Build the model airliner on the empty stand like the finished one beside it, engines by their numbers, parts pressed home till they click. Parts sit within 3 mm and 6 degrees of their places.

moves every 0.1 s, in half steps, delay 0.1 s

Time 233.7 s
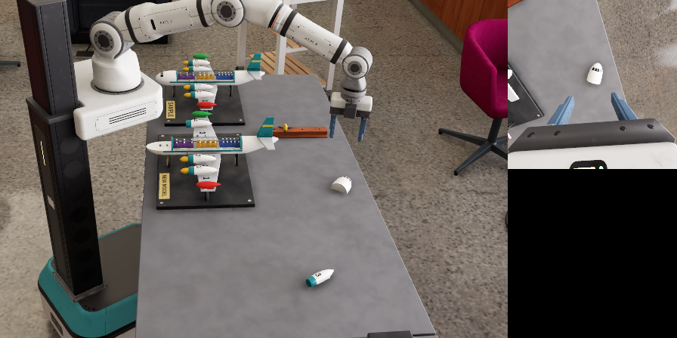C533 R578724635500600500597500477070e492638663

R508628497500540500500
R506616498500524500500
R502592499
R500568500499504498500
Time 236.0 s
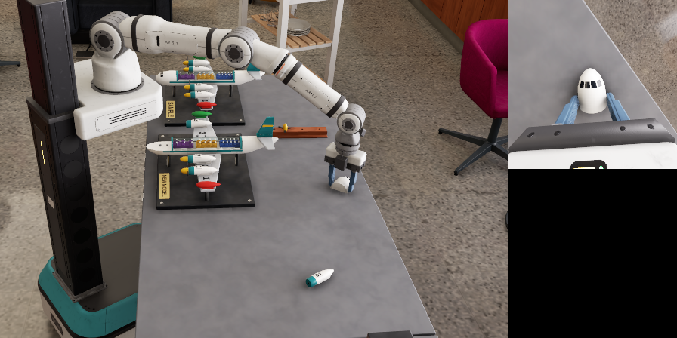C533 R579764634501600499588499452053e498667661

hold
hold
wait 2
R499476498
R497448500
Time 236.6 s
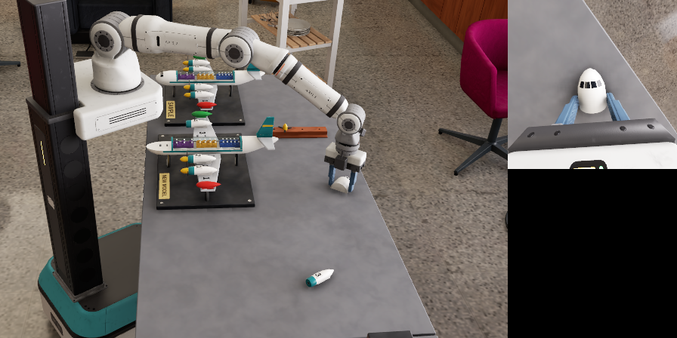C533 R579764634501600499588499452053e498667661

R494410502500498500500
R487390507500496500500
R479372512500492500500
R466366517501486502500
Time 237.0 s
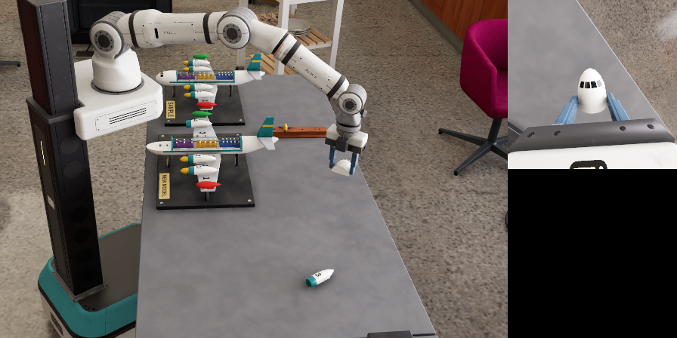C533 R578745635501600499589498454053e496653662

R447368526501480502500
R431380535501472502500
R412400546501462502500
R395422553501452502500
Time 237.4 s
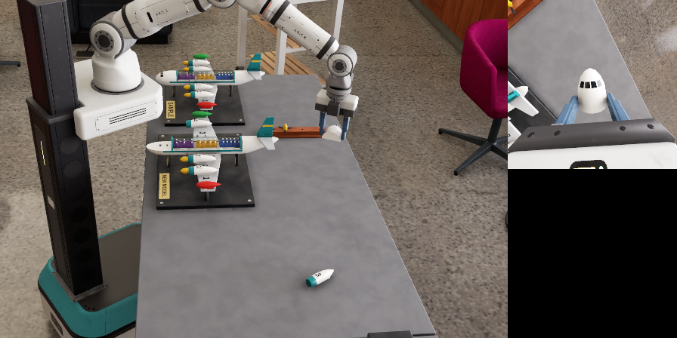C533 R566720640502600499595498469053e487626666

R383448560500444500500
R376466564500438500500
R371484568500434503500
R370496566500432503500
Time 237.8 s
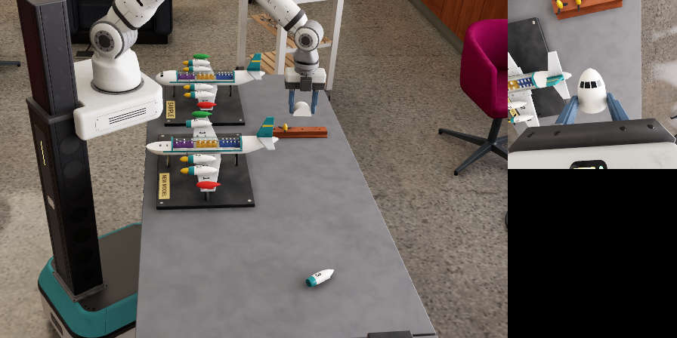C533 R543710652502600499600498508053e469602673

R370502566501432502500
R372502565501434502500
R381502561501442502500
R395504553501450502500
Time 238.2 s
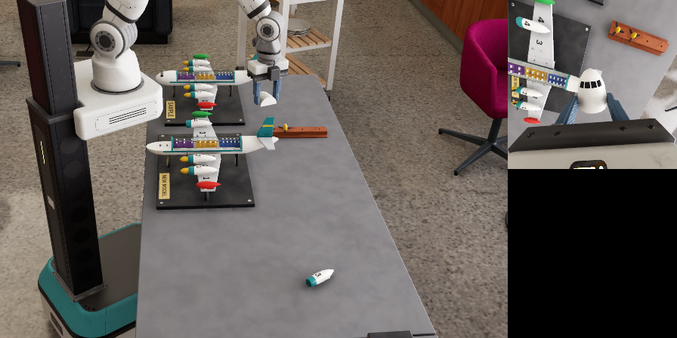C533 R517710665502600500586499552053e452588680

R423506540501464502500
R448506527500476503500
R473504514500488503500
hold
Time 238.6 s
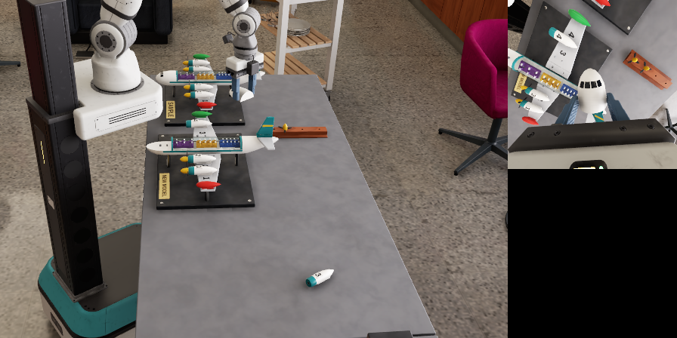C533 R502711673501600500571500570053e442582685

hold
hold
B500500503
B498500510
B496500523
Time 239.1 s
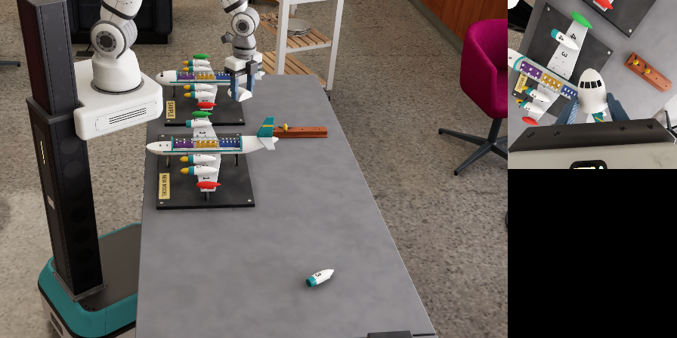C533 R502711673501600500571500571053e441582685

B494500539
R498498501 B492500555
R500500503500498500500 B489500570
R500500503 B488500582
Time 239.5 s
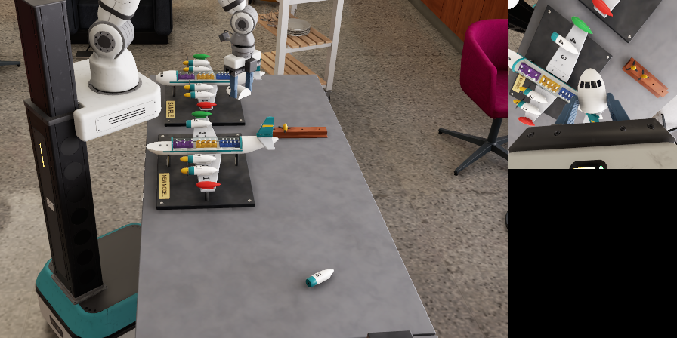C533 R501711678501600500567500575053e440582686

B487501593
B487501604
B485500613
B485500617
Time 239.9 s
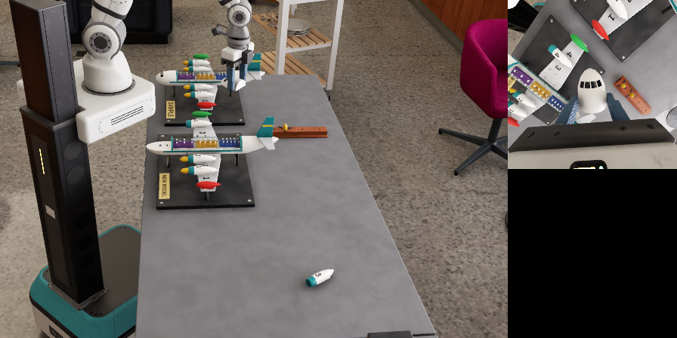C533 R496711694501600500552500585053e435582691

R500500500 B486503618
B485501619
B484500617
B487503609
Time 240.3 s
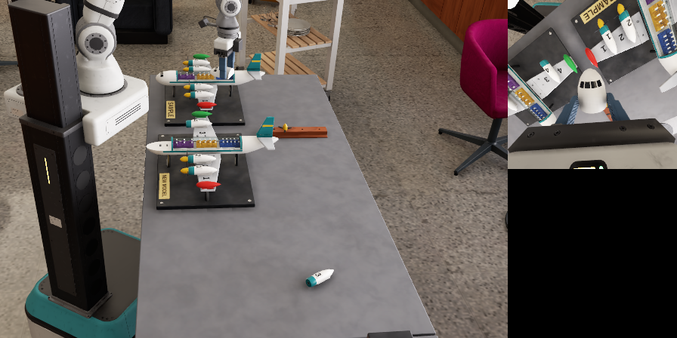C533 R487711713501600500531500595053e429582696

R496498505 B489504602
B488501590
R507500490 B490503577
B493506561
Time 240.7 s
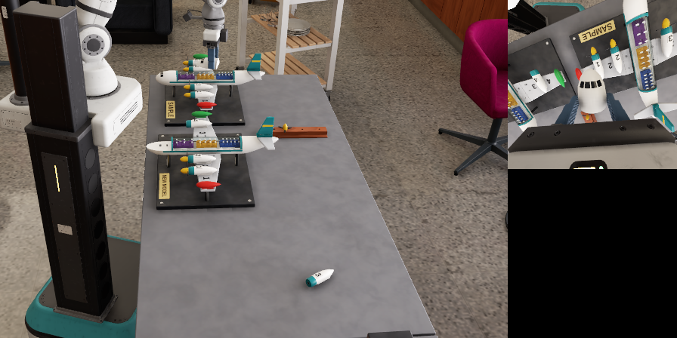C533 R476711728501600500511500599053e421582700

R495500506 B494504547
B496504532
R505500494 B495505520
B489505514
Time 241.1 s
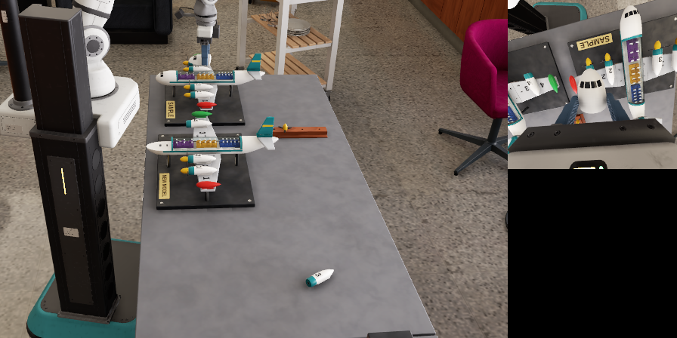C533 R470711735501600501502499600053e418582702

B481505513
R503498493 B473504515
R500498497502502499500 B467504518
B461503522
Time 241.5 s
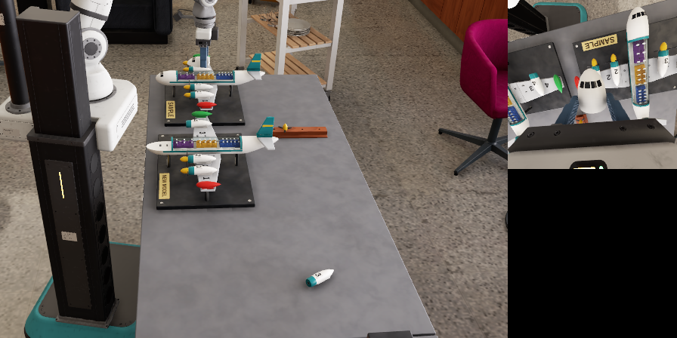C533 R469711729501600500501500600053e417582696

R499498498500500500500 B455502526
B450501530
R499500498 B446501532
B444500533
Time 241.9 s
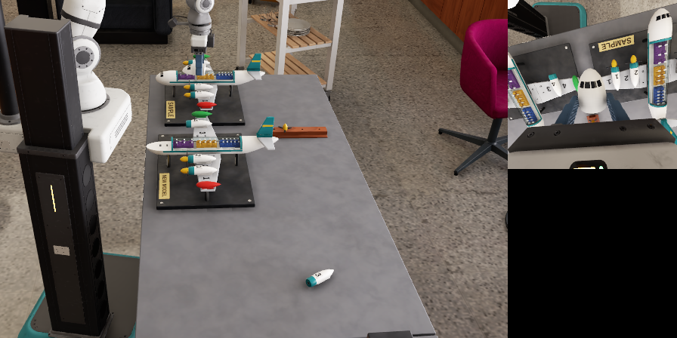C533 R466711713501600500501500600053e415582679

B442499535
B441498535
B441498533
B442497531
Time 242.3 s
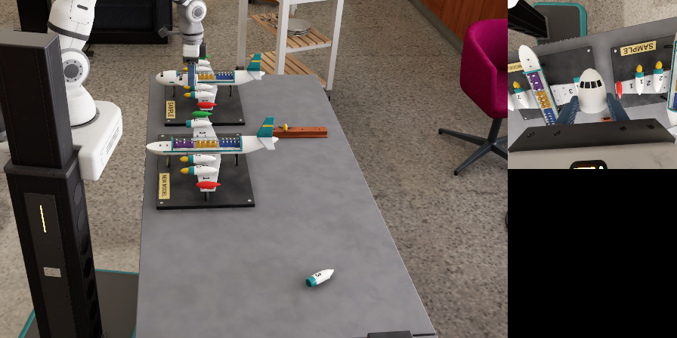C533 R461711693501600500497500600053e411582657

B445497530
B448496528
B453496525
B459496521
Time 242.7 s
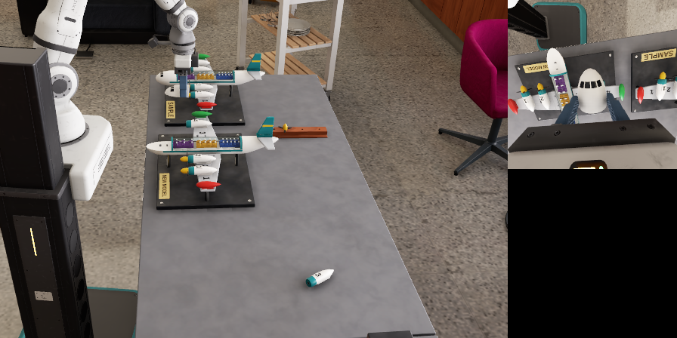C533 R457711674501600501493499600053e408582636

B465496516
R501500502 B471495512
B479495507
B487495502
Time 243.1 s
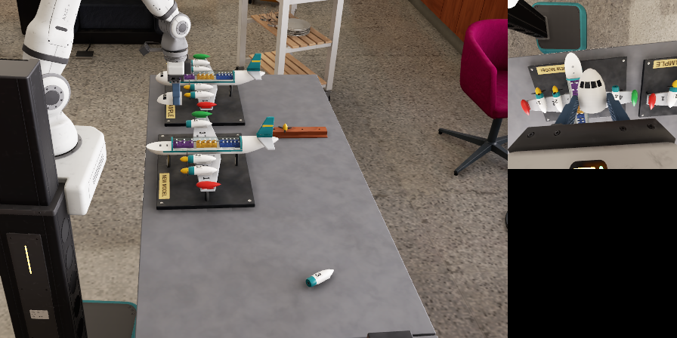C533 R453711662501600501488499599053e406582622

hold
hold
hold
hold
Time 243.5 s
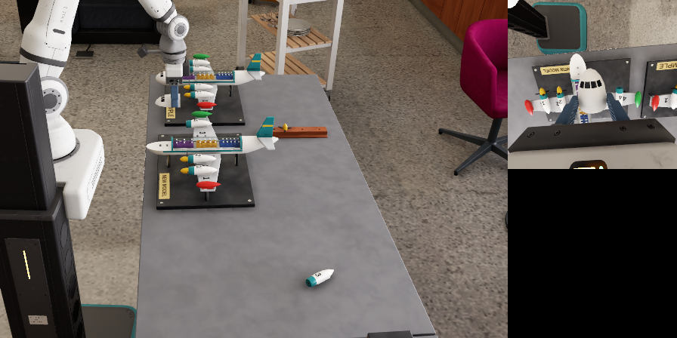C533 R452711660501600501488499599053e406582619

R492490489 B500500500
R483486476
R470500455
R464528447
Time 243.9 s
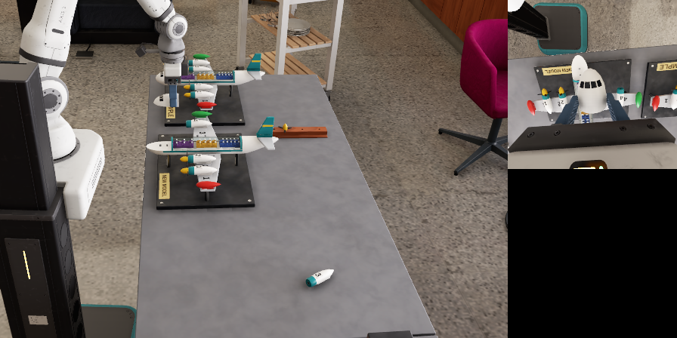C533 R451710657501600501488499599053e404581617

R471570457
R481600474
R491606487
R495592494
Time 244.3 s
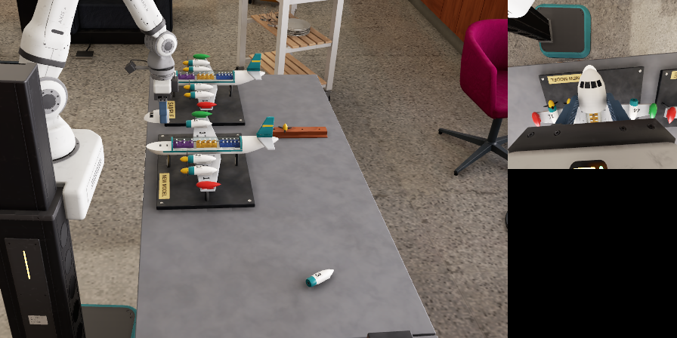C533 R445722649501600501488499599053e408583619

R498568497
R499546498
R500524500
hold
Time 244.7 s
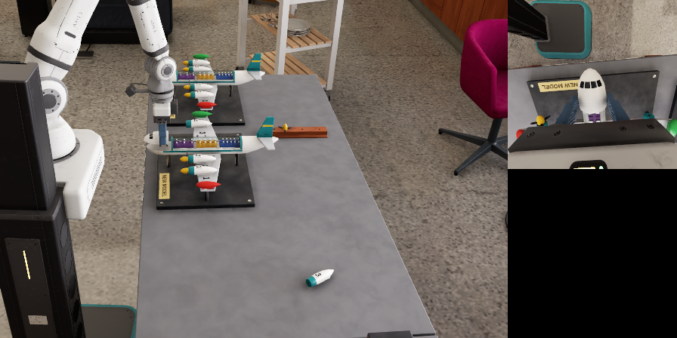C533 R444737648501600501488500599053e420591628

hold
hold
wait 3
R506504501
R513510501
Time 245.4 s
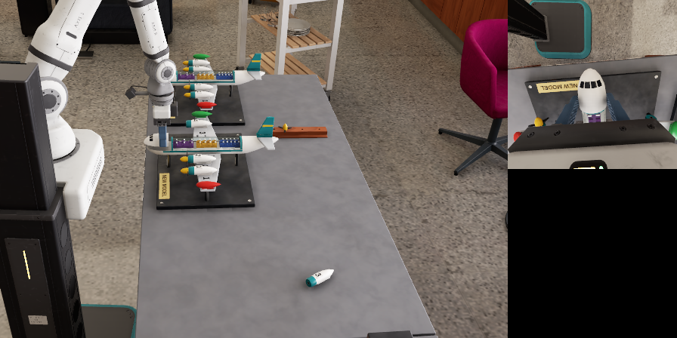C533 R444738648501600501488499599053e420592629

R510510500
R504508499
R500504500
R500504500
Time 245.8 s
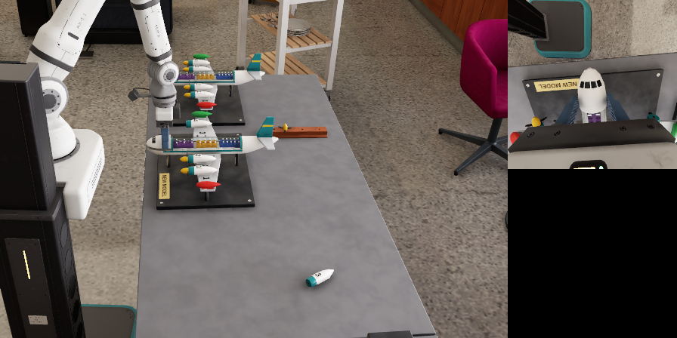C533 R446740648501600501488499599053e422593629

R500504500
R500506500
R500508500
R500508500
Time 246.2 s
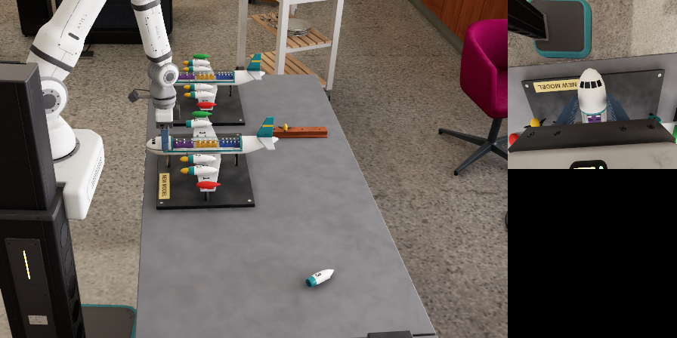C533 R446741648501600501488500599053e423594630

hold
hold
hold
R500512500
R500520500
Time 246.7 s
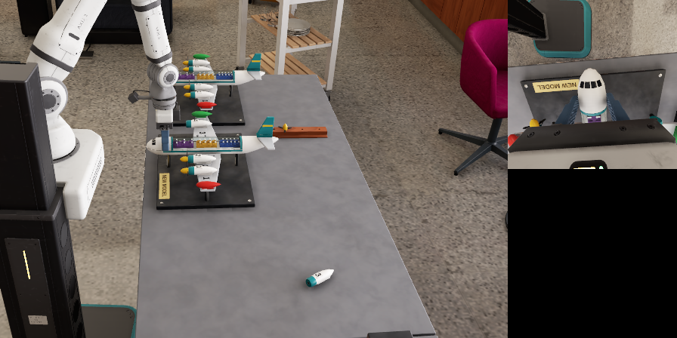C533 R446742648501600501488500599053e424594630

R500524500
R500530500
hold
R500526500
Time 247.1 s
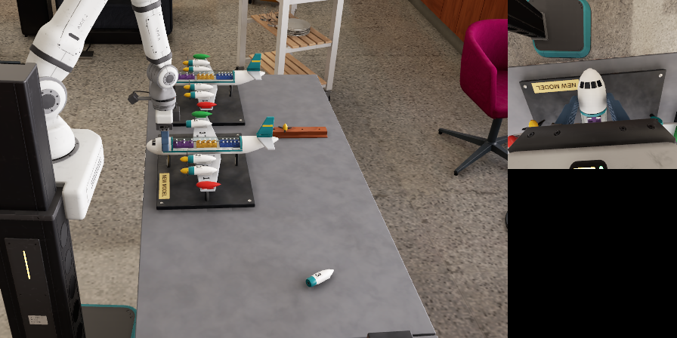C533 R446743648501600501488499599053e424595631

R500514500
R500506500
R500504500
hold
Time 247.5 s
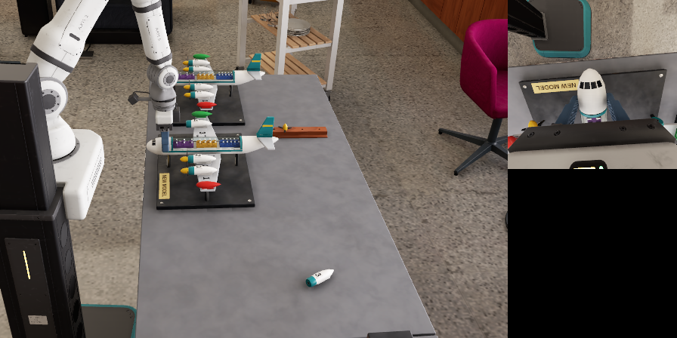C533 R446743648501600501488499599053e424595631

hold
R500500500
R500496500
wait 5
R500496500500500500511
hold
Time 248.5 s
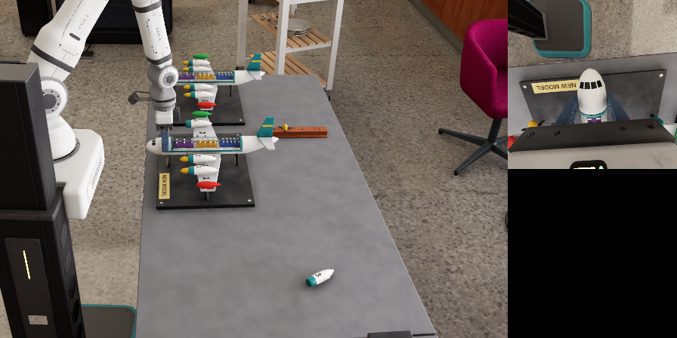C533 R446743648501600501488499599053e424595631

hold
R499496498
hold
hold
hold
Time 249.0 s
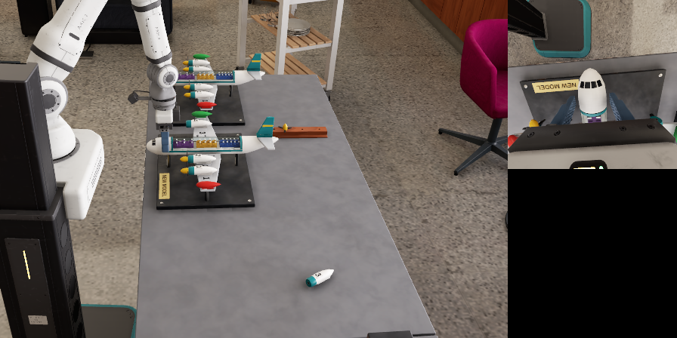C533 R446742648501600501488499599064e424594631

hold
R501478502
R506454505502500499468
R524428520507498490500
R543414536513494481500
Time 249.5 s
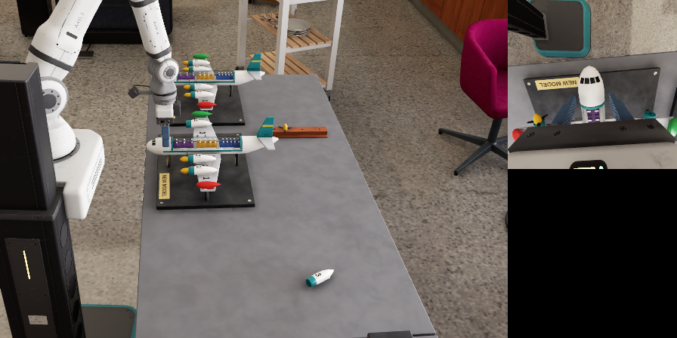C533 R447736649502600502488499599058e421592628

R561404554515484477500
R569402566514472475500
R576408578507458475500
R578420584498446477500
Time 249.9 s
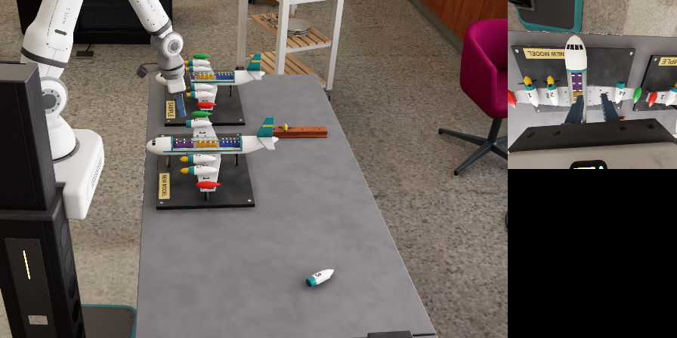C533 R459717660517598513473492596032e409583620

R581436585488434479500
R580450580480424480500
R577464573473420483500
R574474565468422483500
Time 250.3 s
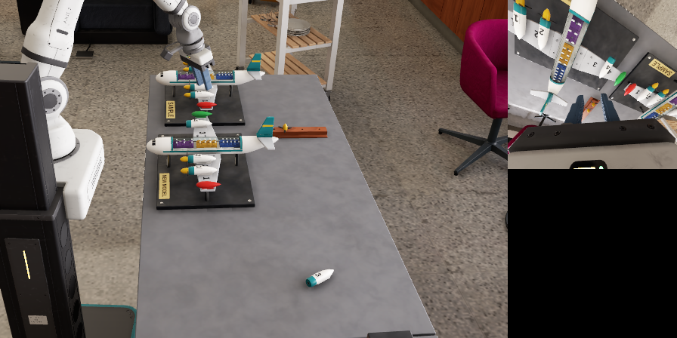C533 R475704677525596514431507572032e409584622

R574486558465424486500
R573492554462426488500
R574498548460426489500
R577504548459428490500
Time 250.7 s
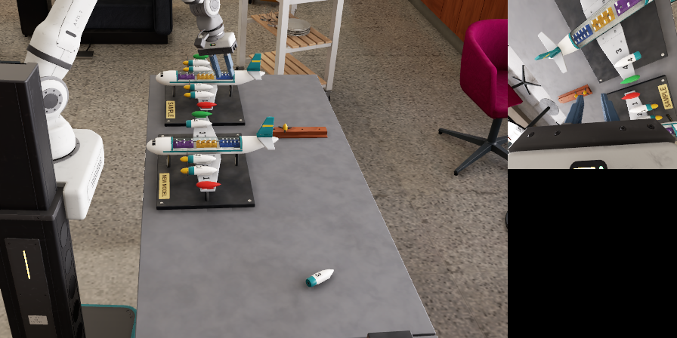C533 R490701689529596503407528522032e417591632

R580512546457430491500
R584520548454432494500
R587536549452434495500
R588554550450436496500
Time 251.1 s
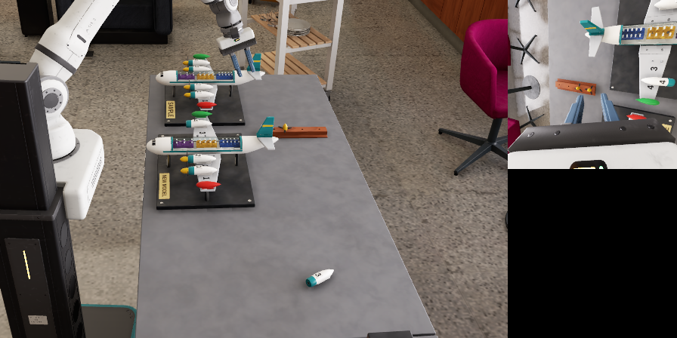C533 R507704698535593489411530466032e427604644

R581578548454444498500
R570598543458454500500
R555618532468466503500
R538628522475476503500
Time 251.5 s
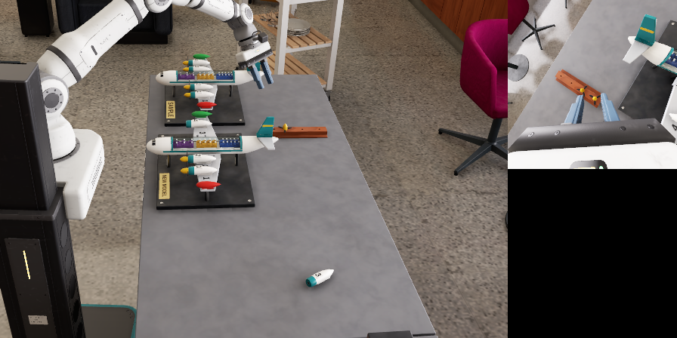C533 R522720708542587474430513429032e438629659

R520626510484486504500
R508614504490492503500
R502592499494496502500
R498568497497498502500
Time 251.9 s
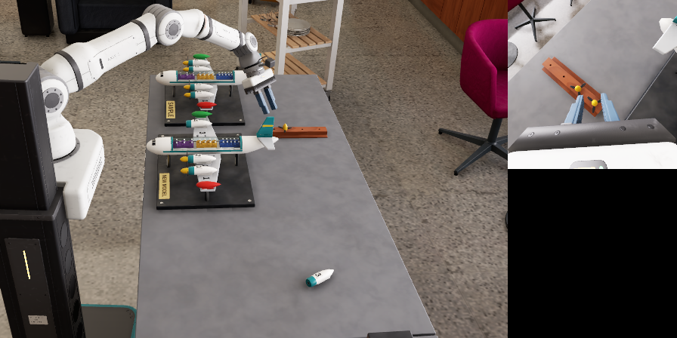C533 R526745710542585468437502422032e443655666

R498536497
R499512498
R500500500
hold
hold
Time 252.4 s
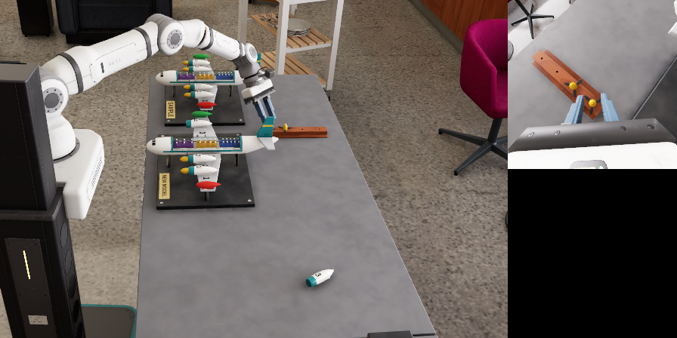C533 R526752709542585468438501422032e444662667

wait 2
R501514502
R501528502
R501534502498500501500
R501526502500500500468
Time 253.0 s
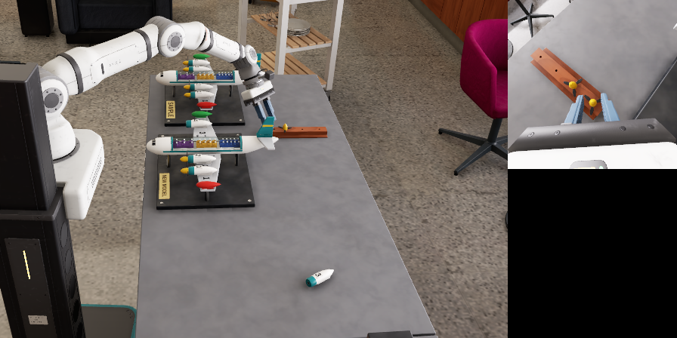C533 R526755710541585468438501422032e444665667

R500516500500500500500
hold
hold
hold
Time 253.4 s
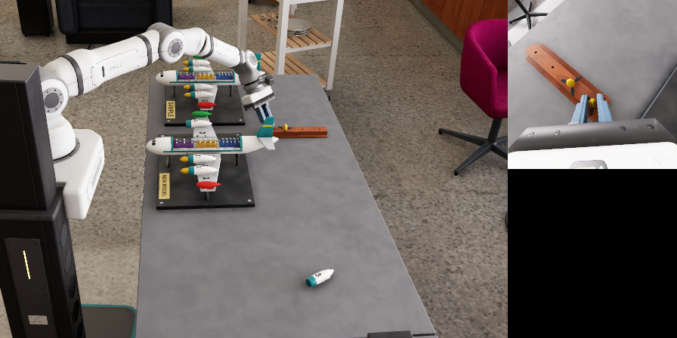C533 R526758710541585467438500422015e444669667

hold
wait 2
R500478500
R498452497500498500500
R491422487494494502500
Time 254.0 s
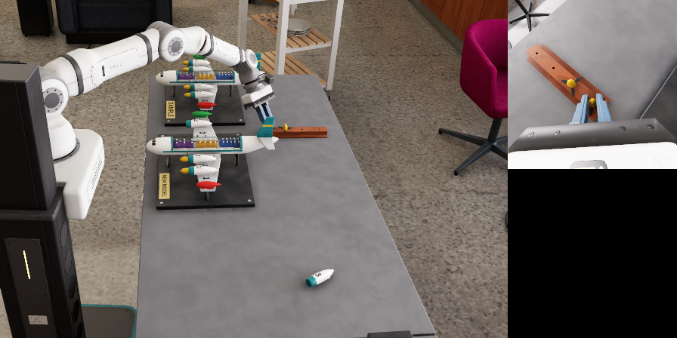C533 R526756710541585468438501422015e444668667

R478406469485486503500
R462402446470474507500
R446408425457462509500
R441424414448452513500
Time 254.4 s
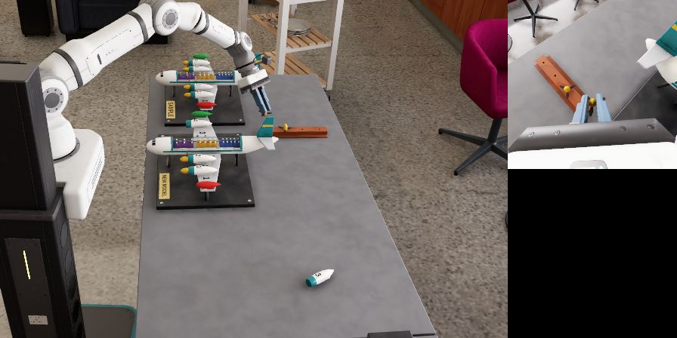C533 R520738702544581462449488415015e441647665

R442440416443446514500
R448456424442444515500
R453464435442444515500
R458472444440444516500
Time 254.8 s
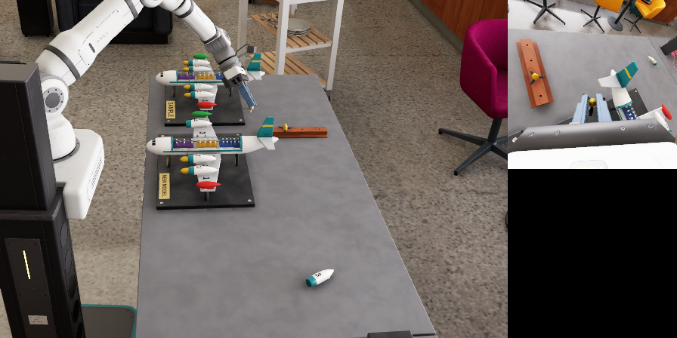C533 R509726686554568451485451414015e433627661

R463476452443444516500
R463480462443444516500
R465482471444442515500
R465486478444442515500
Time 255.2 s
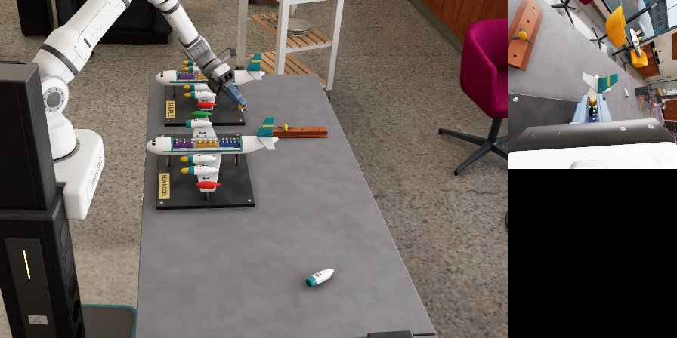C533 R502721677568555451522421443015e427618659

R465488486444444515500
R464490494446444514500
R461494501445444512500
R456494507447442511500
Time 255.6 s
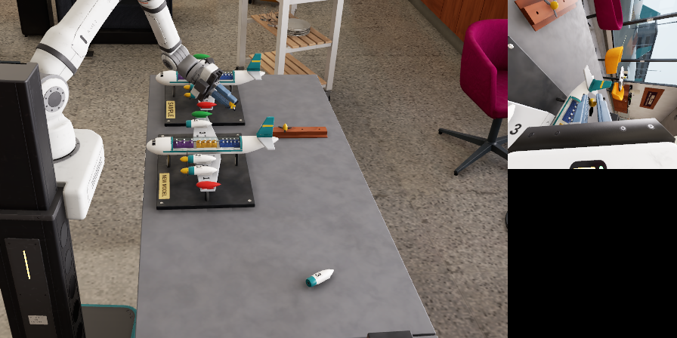C533 R494719675581545462545411491015e421613658

R454496511447442511500
R449496515448442510500
R444498518447444508500
R438502523447442506500
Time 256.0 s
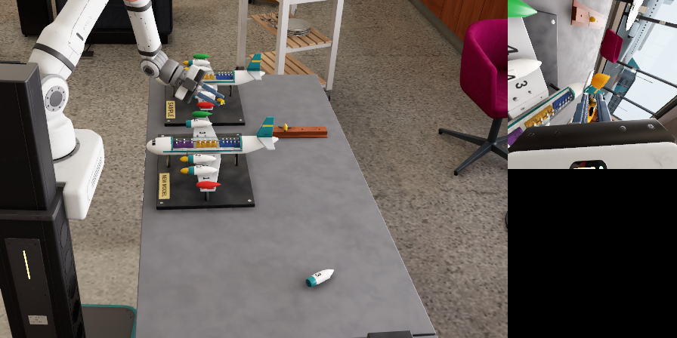C533 R484718677590540482544421543015e415609658

R433506526449442505500
R426516524450442506500
R418526522450442506500
R411548517450442506500
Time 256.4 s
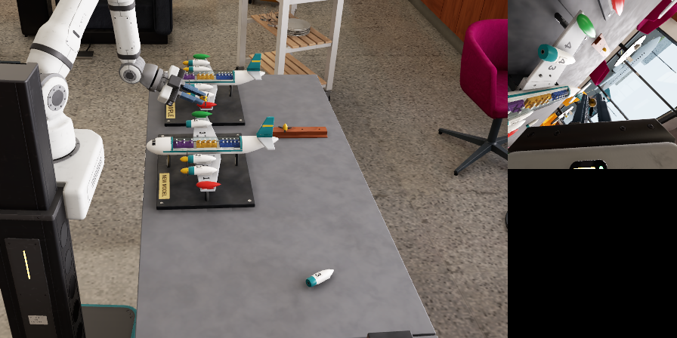C533 R470720682591541505520445581015e408606660

R411570513450446506500
R428588502457458506500
R450592496466472507500
R476578490479486508500
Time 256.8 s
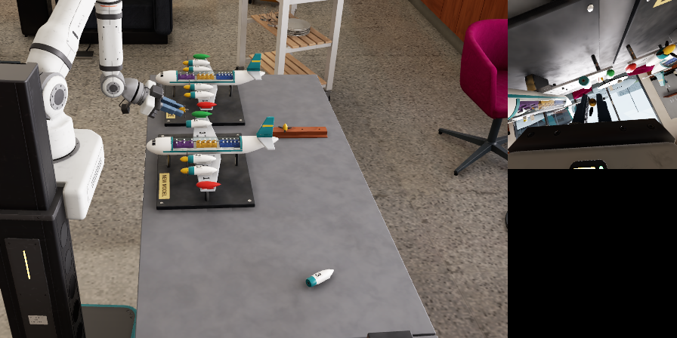C533 R453735684585548521490475596015e403612667

R490556493489496505500
R497530495497500502500
hold
hold
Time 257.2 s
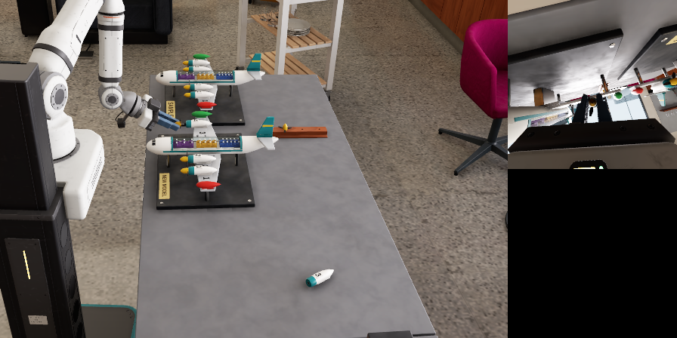C533 R451745682583552520487482598015e404622674

hold
hold
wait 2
R504498499
R507498500
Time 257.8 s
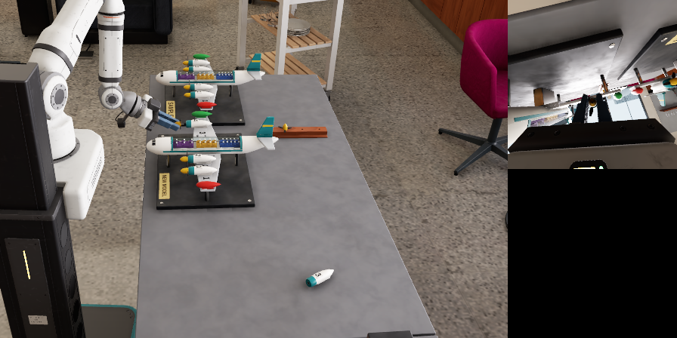C533 R451745682583552520487482598015e404622674

R507500500
R506500501
R506500501
R506500501
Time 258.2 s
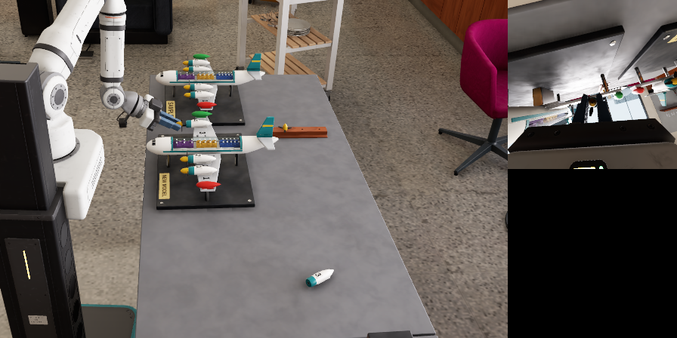C533 R452745682583552520487482598015e405621674

R507500500
R507500500
R508498501
R510498500
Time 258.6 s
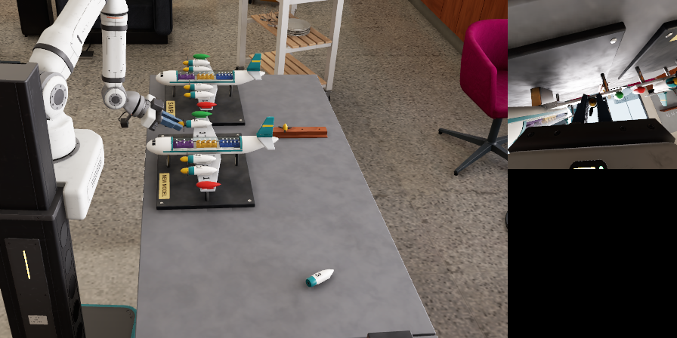C533 R454745683583552520487482598015e406621673

R510498500
R507500500
hold
hold
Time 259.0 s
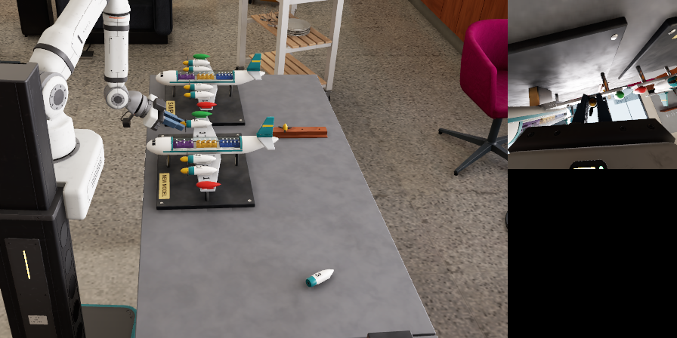C533 R455745683583552521487482597015e407621673

hold
R508500501
R513502501
R517504503
R520504503
R521504502
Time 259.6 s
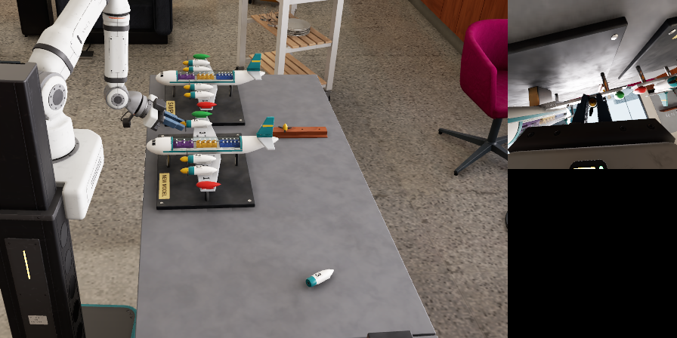C533 R455745683583552521487482597015e408621673

R520504503
R516502501
R510502500
hold
